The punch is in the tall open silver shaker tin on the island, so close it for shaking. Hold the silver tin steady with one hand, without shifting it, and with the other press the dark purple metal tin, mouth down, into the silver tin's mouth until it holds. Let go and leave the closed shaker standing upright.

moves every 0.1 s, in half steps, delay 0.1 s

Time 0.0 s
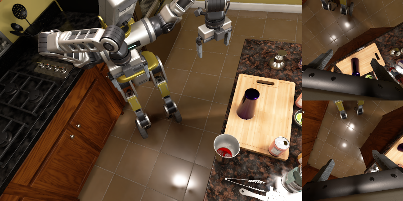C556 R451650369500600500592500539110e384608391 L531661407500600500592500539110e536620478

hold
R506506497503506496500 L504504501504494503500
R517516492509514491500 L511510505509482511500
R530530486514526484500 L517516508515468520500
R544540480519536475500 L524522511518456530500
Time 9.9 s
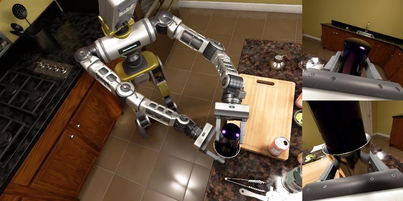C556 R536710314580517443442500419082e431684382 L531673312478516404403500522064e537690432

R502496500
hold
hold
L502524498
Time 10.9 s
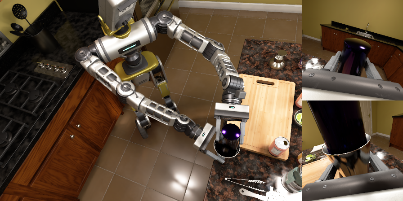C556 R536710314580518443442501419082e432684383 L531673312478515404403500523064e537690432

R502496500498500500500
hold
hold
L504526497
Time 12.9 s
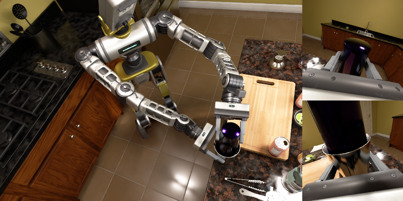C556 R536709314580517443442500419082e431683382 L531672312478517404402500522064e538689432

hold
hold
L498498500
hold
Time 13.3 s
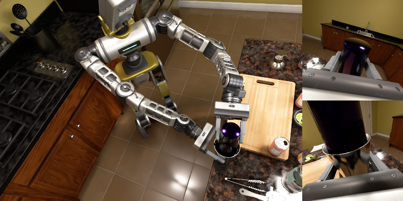C556 R536709314580517443442500419082e431683382 L531672312478517404402500522064e538689432

hold
L498486500
L498476500
L500470502
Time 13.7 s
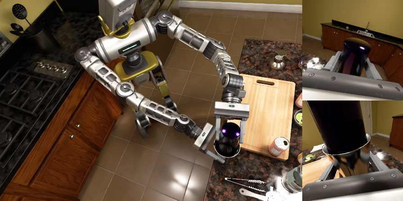C556 R536709314580517443442500419082e431683382 L531670312478517404403500522064e538687431

L500472502
L500478502
L500486500
L500492500
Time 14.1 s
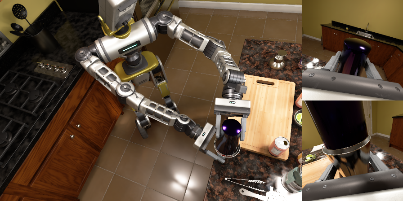C556 R536709314580517443442500418082e431683382 L531665312478517404402500522064e538685431

hold
hold
hold
L500506502
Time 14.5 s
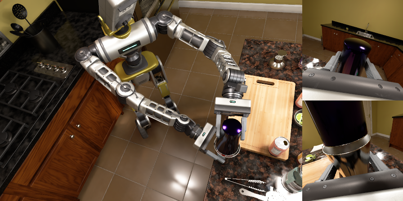C556 R536709314580517443442500419082e431683382 L531665312478517404402500522064e538685430

L500514502
L502522502
L500526502
L500526502
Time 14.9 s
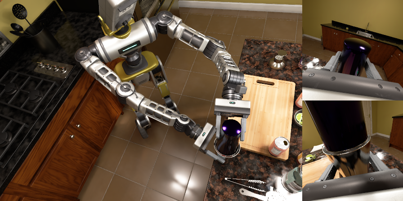C556 R536709314580517443442500419082e431683382 L531668312478517404402500522064e538688431

L500524500
L500520500
L500516500
L500514500
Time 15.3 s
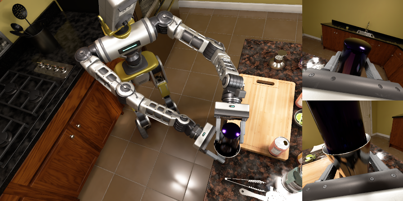C556 R536710314580517443442500419082e431683382 L531673312478517404403500522064e537690432

L500518498
L502522498
R502498498 L502526498
L502528498
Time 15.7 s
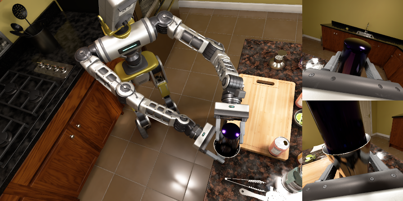C556 R536710314580517443442500419082e432684383 L531673312478515404403500522064e537691432

L502530498
hold
hold
L502526498
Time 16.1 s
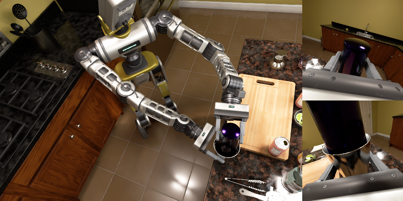C556 R536710314580517443442500418082e432684383 L531673312478514404403500522064e537691432

L502522498e504496503
R502496500 L502518500
L502512500
R500498500 L500508500
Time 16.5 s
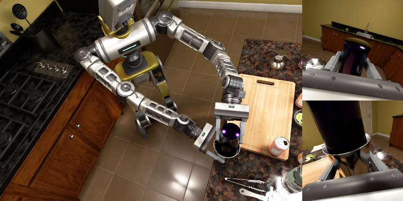C556 R536710314580518443442500418082e432684382 L531673312478515404403500522064e538690432

L498502500
L498498502
L498494502
L498492502
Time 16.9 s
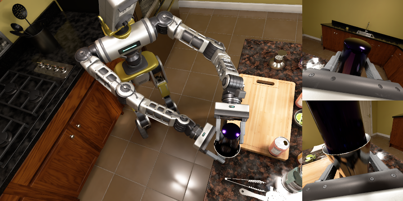C556 R536709314580517443442500418082e431684382 L531673312478517404402500522064e538689432

L498492500
hold
R500498502
hold
